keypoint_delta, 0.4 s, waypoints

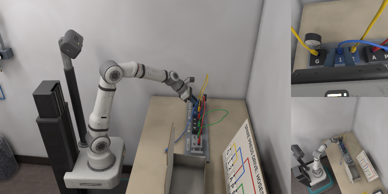R 264 889 1304, 68 72 -11, -16 0 -99, 22. Base. Camera 965, -2 54 84, 100 5 0

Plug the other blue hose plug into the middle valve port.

R477495506497504492495496484 B499500500
